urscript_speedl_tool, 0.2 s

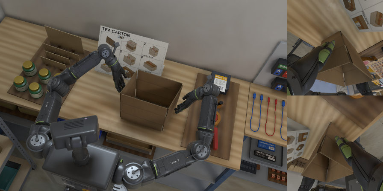R 249 1325 815, -92 23 33, 17 96 -20, 26, tips 55 104 75, 27 142 97, 4 148 107, -17 145 97, -39 121 88. L 35 1324 899, 89 24 -40, 27 -96 2, 27, tips 55 -104 74, 27 -144 96, 5 -148 108, -17 -145 97, -40 -122 85. Base. Camera 1582, 6 85 52, 100 -7 0

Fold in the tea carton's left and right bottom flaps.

speedl(in_tool([-0.091, -0.134, -0.060, 0.15, 0.14, -0.69]), a=5) # right
rq_move(179) # right
set_thumb([0.000, 0.000, 0.000]) # right
set_index([0.000, 0.005, -0.005]) # right
set_middle([0.002, 0.008, -0.008]) # right
set_ring([0.000, 0.000, 0.000]) # right
set_little([0.000, 0.000, 0.000]) # right
speedl(in_tool([-0.093, 0.132, -0.061, -0.15, 0.15, 0.70]), a=5) # left
rq_move(182) # left
set_thumb([0.000, 0.000, 0.000]) # left
set_index([0.000, 0.000, 0.000]) # left
set_middle([0.000, -0.015, -0.022]) # left
set_ring([0.000, 0.000, 0.000]) # left
set_little([0.000, 0.000, 0.000]) # left
set_base([0.000, 0.000, 0.00])
